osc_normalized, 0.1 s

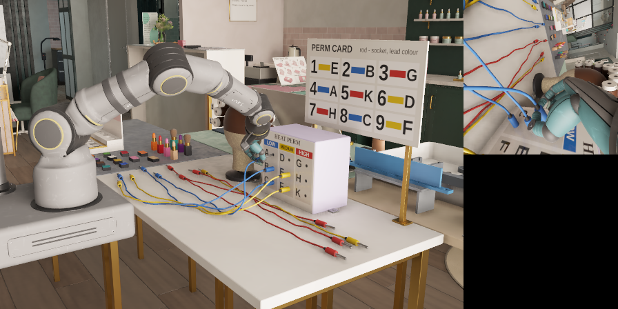R 609 39 117, 47 0 -88, 1 100 0, 4, tips 15 27 91, 16 49 92, 6 37 55. Base. Camera -204 -1055 486, 53 81 -25, 83 -55 0

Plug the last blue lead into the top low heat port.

[0.008, -0.002, -0.001, 0.000, 0.000, 0.000, 1.00, 0.000, 0.000, 0.000, 0.000, 0.000, 0.000, 0.000, 0.000, 0.000, 0.000, 0.000, 0.000]
